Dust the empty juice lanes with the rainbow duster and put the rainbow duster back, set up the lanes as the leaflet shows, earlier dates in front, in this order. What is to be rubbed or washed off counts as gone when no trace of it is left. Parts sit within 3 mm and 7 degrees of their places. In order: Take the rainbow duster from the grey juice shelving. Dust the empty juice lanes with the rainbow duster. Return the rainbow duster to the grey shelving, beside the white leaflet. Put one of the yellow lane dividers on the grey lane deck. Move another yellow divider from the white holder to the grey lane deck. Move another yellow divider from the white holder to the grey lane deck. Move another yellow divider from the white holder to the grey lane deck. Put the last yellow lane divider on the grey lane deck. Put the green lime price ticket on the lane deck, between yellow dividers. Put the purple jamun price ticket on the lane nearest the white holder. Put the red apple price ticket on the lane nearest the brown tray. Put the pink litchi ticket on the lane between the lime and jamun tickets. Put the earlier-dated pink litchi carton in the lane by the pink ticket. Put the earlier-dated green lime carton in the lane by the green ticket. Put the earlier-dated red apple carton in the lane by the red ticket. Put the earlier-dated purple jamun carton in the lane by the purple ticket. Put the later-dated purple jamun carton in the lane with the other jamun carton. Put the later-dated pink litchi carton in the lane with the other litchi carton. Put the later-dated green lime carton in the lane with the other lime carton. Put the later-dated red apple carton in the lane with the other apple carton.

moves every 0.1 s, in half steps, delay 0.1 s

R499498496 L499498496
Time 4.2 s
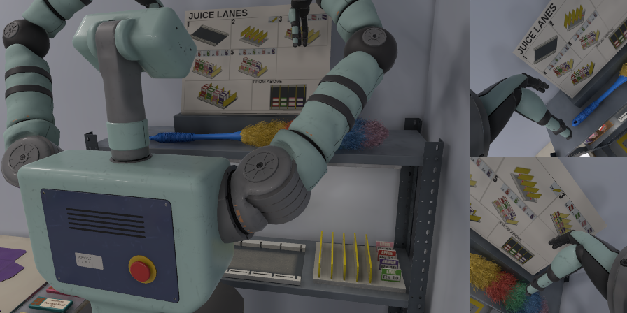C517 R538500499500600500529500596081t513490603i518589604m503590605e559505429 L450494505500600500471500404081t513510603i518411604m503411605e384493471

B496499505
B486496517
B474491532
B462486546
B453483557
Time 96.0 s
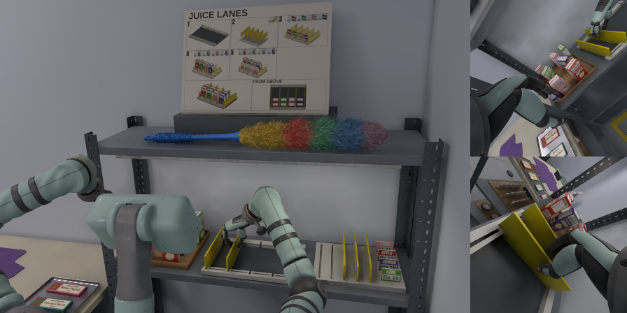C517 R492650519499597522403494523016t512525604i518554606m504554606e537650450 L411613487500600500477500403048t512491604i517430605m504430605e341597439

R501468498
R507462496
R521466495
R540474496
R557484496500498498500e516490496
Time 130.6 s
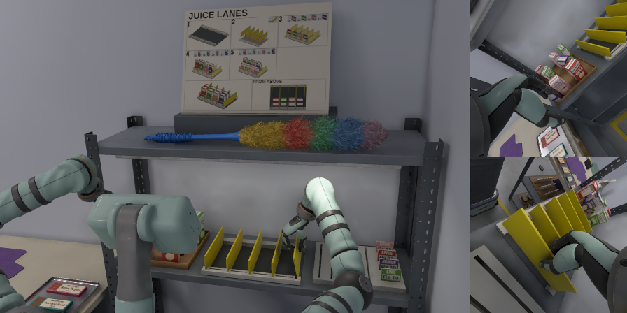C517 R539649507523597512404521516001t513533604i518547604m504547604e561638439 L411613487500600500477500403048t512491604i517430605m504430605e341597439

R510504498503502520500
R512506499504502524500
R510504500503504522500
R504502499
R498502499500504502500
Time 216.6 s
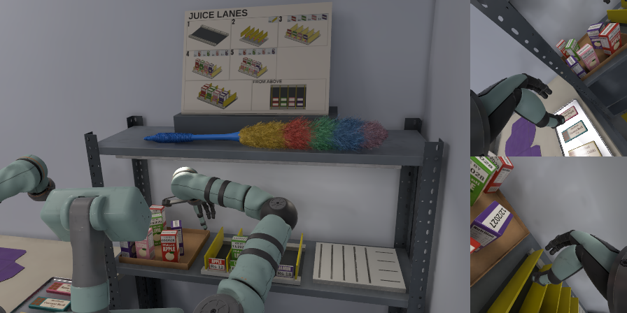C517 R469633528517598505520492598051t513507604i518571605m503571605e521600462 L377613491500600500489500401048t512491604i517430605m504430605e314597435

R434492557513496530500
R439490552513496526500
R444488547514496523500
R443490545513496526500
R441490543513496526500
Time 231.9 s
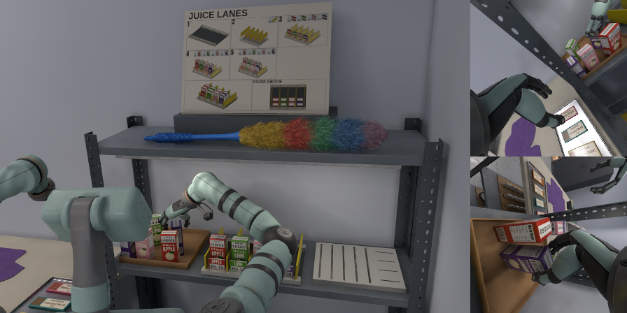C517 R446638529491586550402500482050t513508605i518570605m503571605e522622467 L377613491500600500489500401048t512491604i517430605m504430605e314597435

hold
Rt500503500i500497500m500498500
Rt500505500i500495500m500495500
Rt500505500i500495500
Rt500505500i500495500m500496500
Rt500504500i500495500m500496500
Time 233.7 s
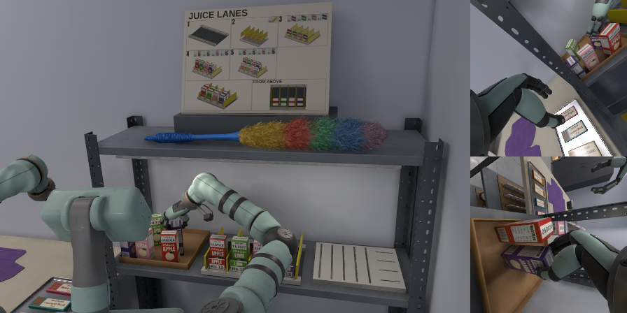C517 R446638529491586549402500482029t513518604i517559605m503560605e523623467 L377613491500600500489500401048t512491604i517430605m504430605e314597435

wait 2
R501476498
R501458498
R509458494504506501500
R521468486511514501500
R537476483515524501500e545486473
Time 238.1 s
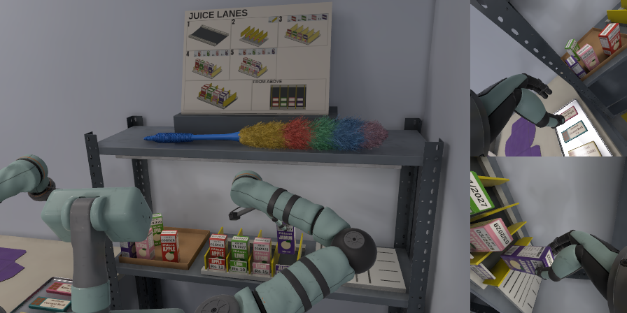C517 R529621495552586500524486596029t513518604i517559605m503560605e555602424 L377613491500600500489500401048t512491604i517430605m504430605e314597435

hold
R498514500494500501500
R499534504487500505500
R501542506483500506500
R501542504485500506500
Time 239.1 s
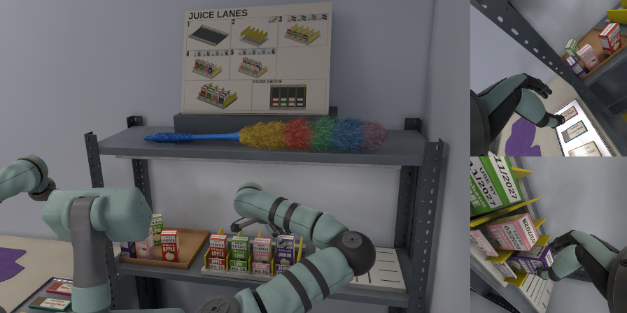C517 R528635495548587489524500597029t513518604i517559605m503560605e556605426 L377613491500600500489500401048t512491604i517430605m504430605e314597435

hold
hold
hold
R501500498
R501504498500500502500
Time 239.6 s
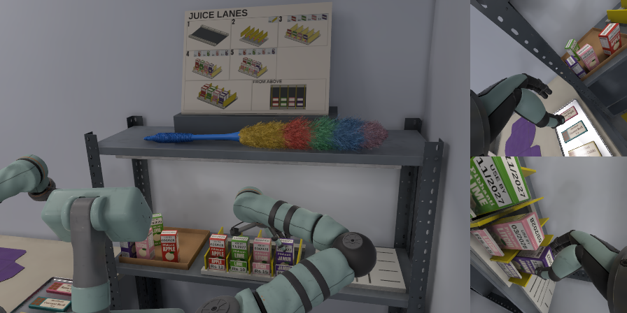C517 R528637495547587489524500597029t513518604i517559605m503560605e556606426 L377613491500600500489500401048t512491604i517430605m504430605e314597435

hold
R500498498t501516496i500489497m500495498
Rt500506499i500496499m500498499
Rt500499500i500501500m500501500
Rt500499500i500501500m500501500
Rt500498500i500502500m500502500
Rt500498500i500502500m500503500
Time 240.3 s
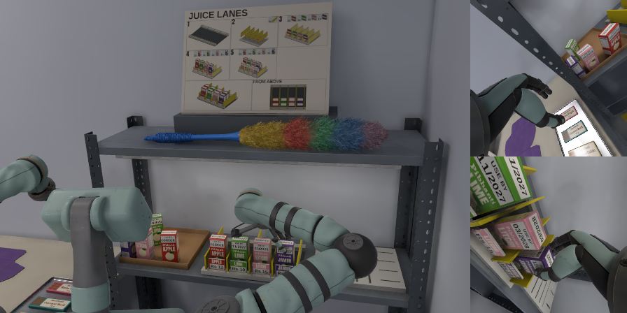C517 R528638495547588489524500597032t513516605i518561605m503561605e556606425 L377613491500600500489500401048t512491604i517430605m504430605e314597435

Rt500497500i500504500m500504500
Rm500502500
Rm500501500
hold
R500494498t500501500
R499476496
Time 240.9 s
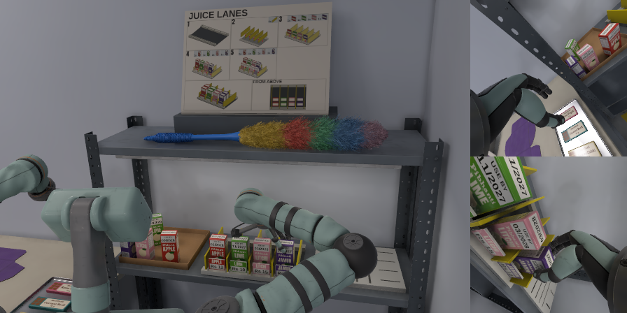C517 R528638495547588489524500597039t513513605i518565605m503564605e556606425 L377613491500600500489500401048t512491604i517430605m504430605e314597435

R497456497500498500500t500498500i500503500m500503500
R484454496501494504500t500494500i500506500m500506500
R469462491504490507500i500505500
R450468488505482513500
R433474486507476519500
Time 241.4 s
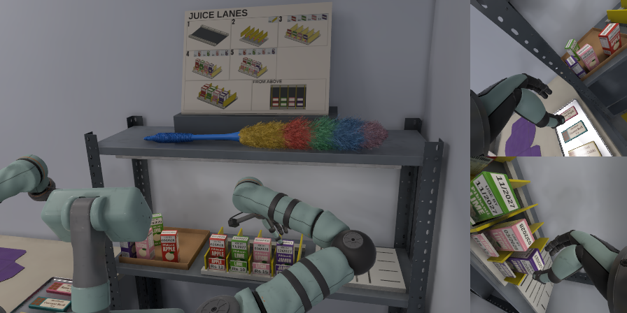C517 R525630494545589492519499598047t513510605i518570605m503569605e555604425 L377613491500600500489500401048t512491604i517430605m504430605e314597435

R421478482507474521500
R415480480508472523500
R412480478508470523500e493490506
R412480478506470523500
R412480476506470523500
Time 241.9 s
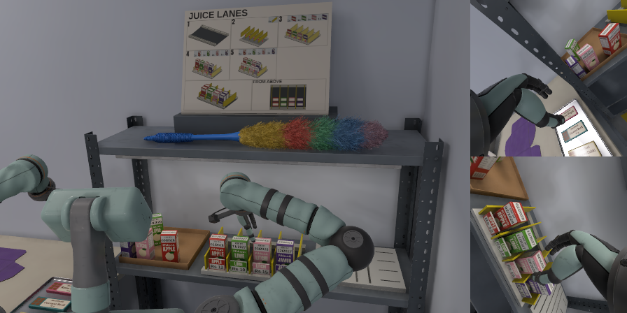C517 R503624490527596508495494600050t513508605i518570605m503570605e554602426 L377613491500600500489500401048t512491604i517430605m504430605e314597435

R414480476506472523500
R427484479505476521500
R447486484504480516500
R470492489502488510500
hold
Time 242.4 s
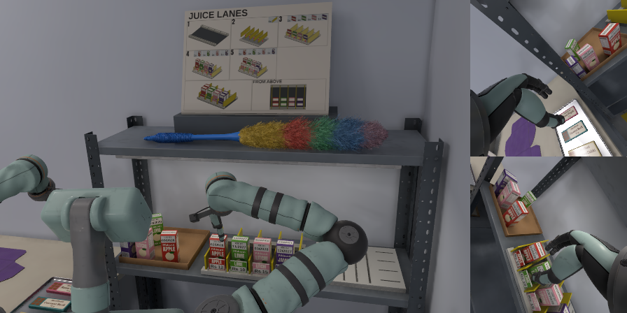C517 R482620486506598517473486595050t513508605i518570605m503570605e552600429 L377613491500600500489500401048t512491604i517430605m504430605e314597435

hold
hold
hold
hold
Re498516517
Re496532532
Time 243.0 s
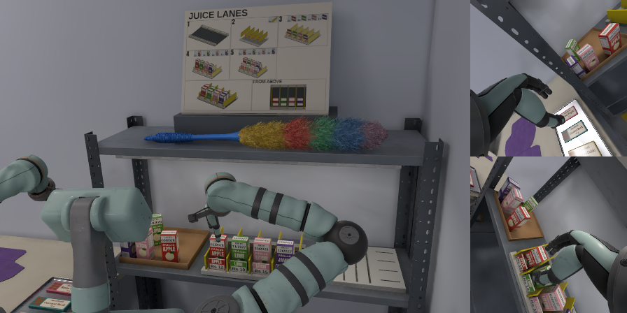C517 R480620485504598517472485595050t513508605i518570605m503570605e552601429 L377613491500600500489500401048t512491604i517430605m504430605e314597435

Re494544541
Re488552550
Re483558556
Re480558561
R499496496e469588582 Le501502504
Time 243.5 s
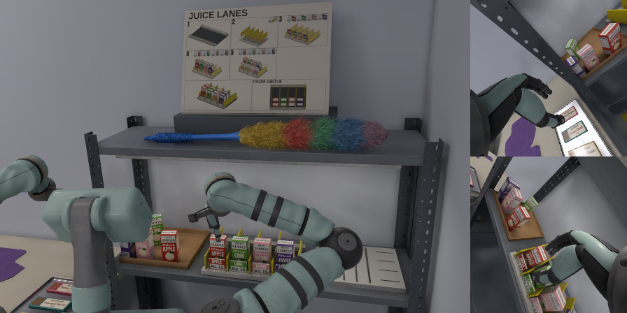C517 R480620485504598517472485595050t513508605i518570605m503570605e552607435 L377613491500600500489500401048t512491604i517430605m504430605e314597435

Re443634621
Re446600583
Re457552550
Re472526528
hold
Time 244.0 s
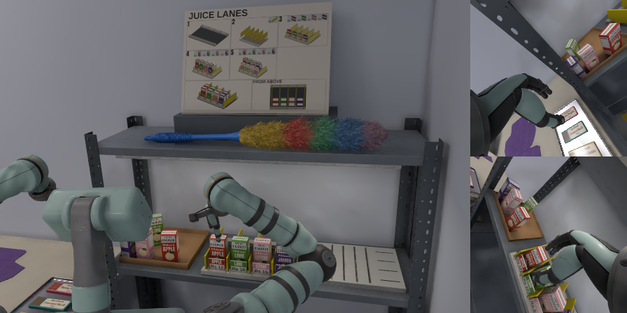C517 R480620486503599517472485595050t513508604i518570605m503570605e542628453 L377613491500600500489500401048t512491604i517430605m504430605e314597435

hold
hold
hold
R477500516498506507500t500496500i500504500m500504500e483502516
R452504532498510515500t500493500i500507500m500507500e473500525
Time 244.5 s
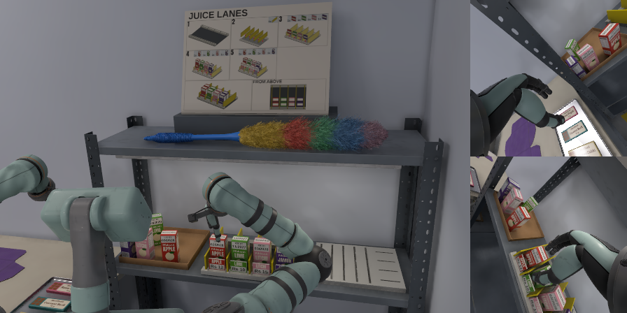C517 R480620485504598517472485595050t513508604i518570605m503570605e541629455 L377613491500600500489500401048t512491604i517430605m504430605e314597435

R434506543497514521500e464498529
R422508550497516528500i500504500e451504537
R416508554497518530500e435518545
R414510552497518528500e425528547
R412510551497520528500e420530542
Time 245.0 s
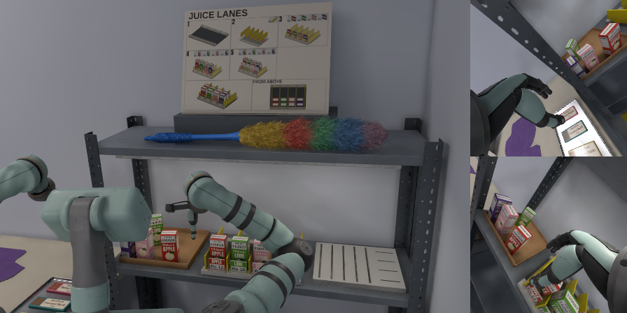C517 R462623498486598513489486598063t513501605i518577605m503577605e529628464 L377613491500600500489500401048t512491604i517430605m504430605e314597435

R411510549498520527500e416532537
R412510544498520527500e417530531
R412510542496520526500e416528525
R410510543496522526500e412526520
R409512541498522527500
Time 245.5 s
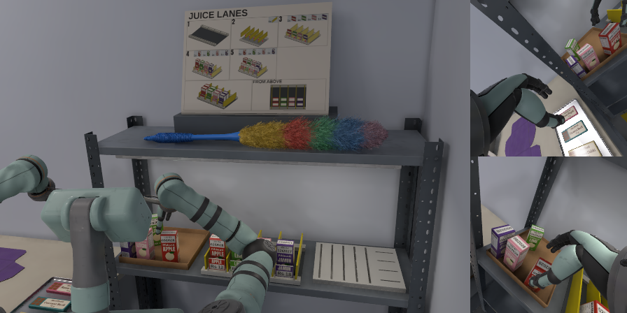C517 R436626512465593512510491599064t513501604i518577605m503577605e507634473 L377613491500600500489500401048t512491604i517430605m504430605e314597435

R409512539498522527500
R414512538500522525500e416524500
R429510530501518522500e427524497
R448508521500512516500
R472504511500506510500
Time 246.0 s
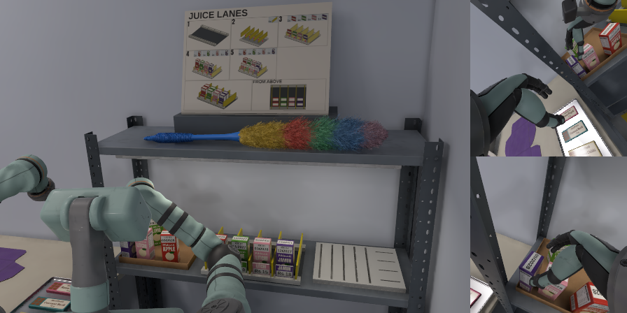C517 R412630524448584518531499595064t513501604i518577605m503577605e485638475 L377613491500600500489500401048t512491604i517430605m504430605e314597435

hold
hold
hold
hold
hold
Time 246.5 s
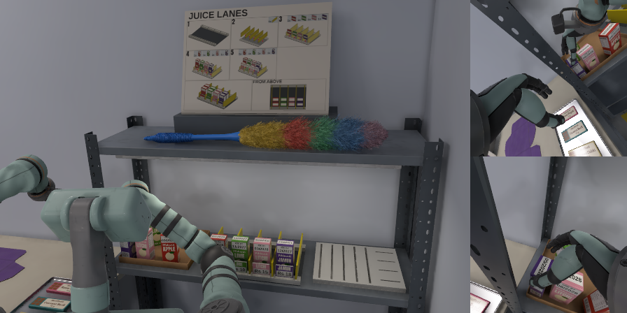C517 R408631525445581519533500594064t513501604i518577605m503577605e482639474 L377613491500600500489500401048t512491604i517430605m504430605e314597435

hold
R505496497
hold
hold
hold
R501508498
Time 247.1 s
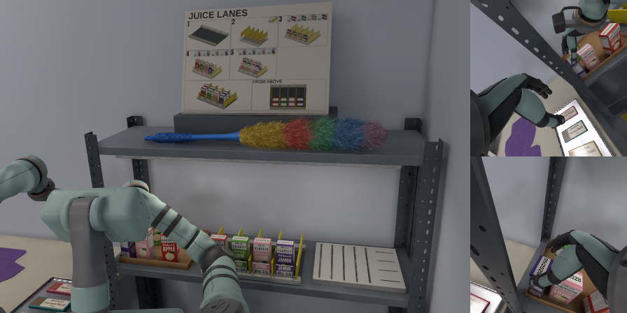C517 R408631525445581519533500594064t513501604i518577605m503577605e482639475 L377613491500600500489500401048t512491604i517430605m504430605e314597435

R501520498
R501524498
R501522498
R501522498
R501520498
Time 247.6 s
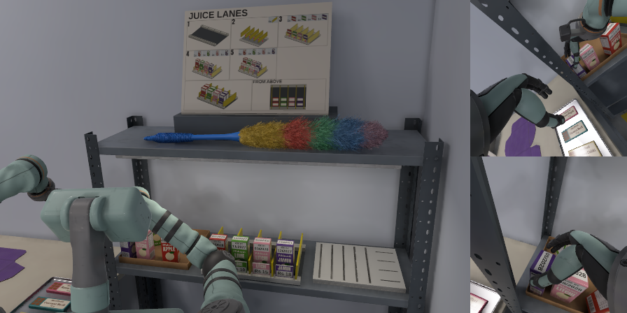C517 R408636525445581520534500594064t513501604i518577605m503577605e483643474 L377613491500600500489500401048t512491604i517430605m504430605e314597435

R501510498500502502500
hold
R501496498500500500500
R503496497t500503500i500498500m500497500
Rt500505500i500496500m500495500
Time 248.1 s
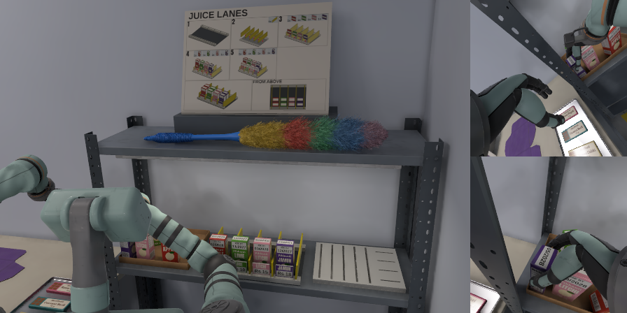C517 R408639526445581520534500594064t513501604i518577605m503577605e483645474 L377613491500600500489500401048t512491604i517430605m504430605e314597435

Rt500505500i500496500
Rt500505500i500496500m500495500
Rt500505500i500496500m500495500
Ri500496500m500495500
Rt500504500i500496500m500495500
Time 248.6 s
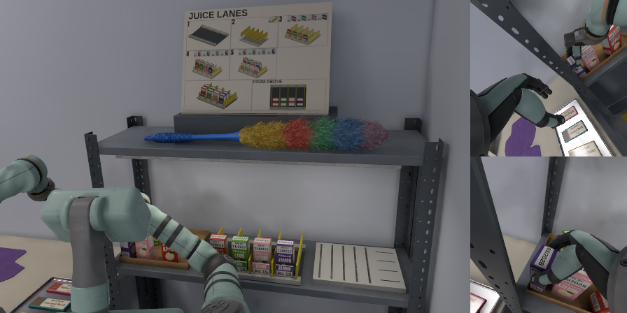C517 R408639525445581520534500594052t513507605i518572605m503571605e484645474 L377613491500600500489500401048t512491604i517430605m504430605e314597435

Rt500504500i500495500m500495500
Rt500499500i500495500m500498500
Rt500499500i500495500m500501500
Rt500503500i500498500m500499500
Rt501514499i500494499m500496499
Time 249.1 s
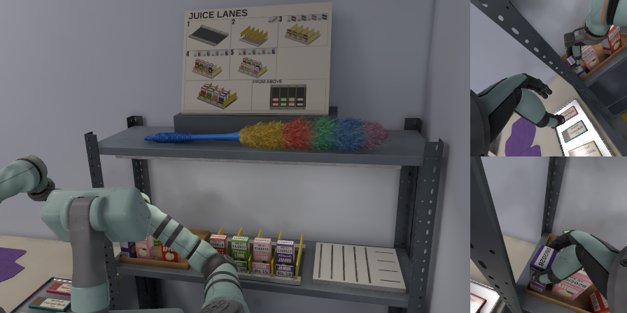C517 R408639526445581520534500594046t513508605i518566606m503567605e484645474 L377613491500600500489500401048t512491604i517430605m504430605e314597435

Rt501522497i500489498m500493499
Rt501523496i500486498m501492499
Rt501523495i499485497m501491498
R501496498
Ri499485497
Rt502523496m500491498
hold
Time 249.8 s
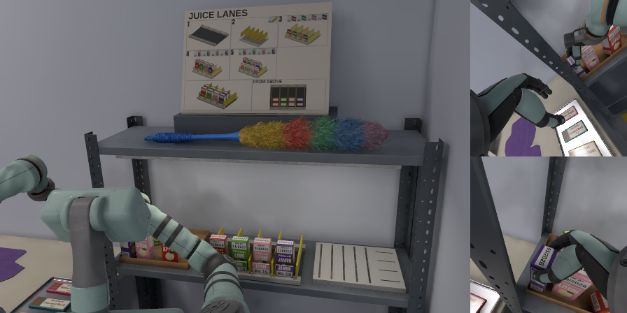C517 R408639526445581520534500594042t512511604i517566605m504566605e483645474 L377613491500600500489500401048t512491604i517430605m504430605e314597435

R503492497
R503476497
R503458497
R507454502502500501500
R512456507505500505500
R517458510508498506500
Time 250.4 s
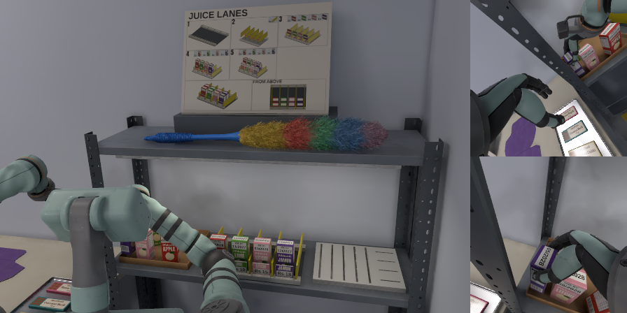C517 R408633526445581520534500594042t513511605i517566605m503566605e483641474 L377613491500600500489500401048t512491604i517430605m504430605e314597435

R519460512508498506500
R521452511513498509500
R523444509515498513500
R526446506515498513500
R528454503515500511500
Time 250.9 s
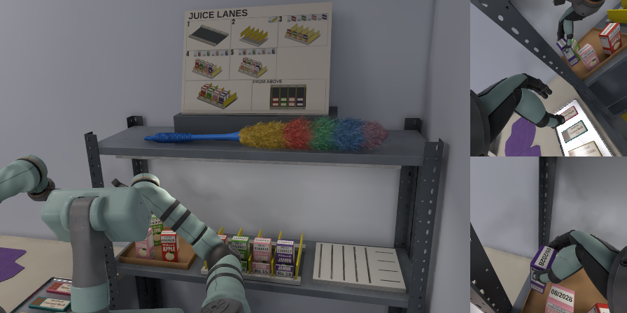C517 R413620530438574527533493594042t512511605i517566605m503566605e487638475 L377613491500600500489500401048t512491604i517430605m504430605e314597435

R529466501515500509500
R531476499512500507500
R536482497512500507500
R543486498514502507500
R555496497516504508500
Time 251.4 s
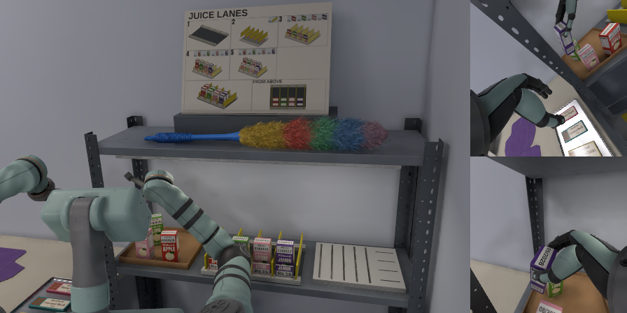C517 R421612531432564536533484593042t513511605i517566605m503566605e494639475 L377613491500600500489500401048t512491604i517430605m504430605e314597435

R567504496521506511500
R577514493526512512500
R581524493527518510500e568562465
R574530492525522510500e557560463
R566532490523526511500e538562464
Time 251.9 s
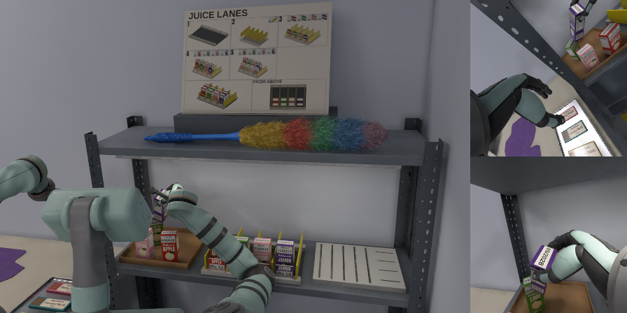C517 R440615531431548555544468584042t513511605i517565605m503566605e510653469 L377613491500600500489500401048t512491604i517430605m504430605e314597435

R557530488518532508500e519556469
R551526490514534507500
R548520486510536506500
R545514483506538507500
R547508480502538508500
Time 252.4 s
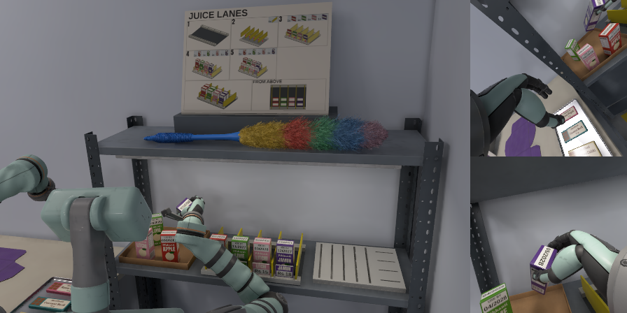C517 R456622529448533579568460561042t512511605i517565605m503566605e515667460 L377613491500600500489500401048t512491604i517430605m504430605e314597435

R548502478498538507500
R552496475493538506500e461520499
R555494472491538506500e459514502
R559490471489538507500e453512503
R566486474485536508500e450508506
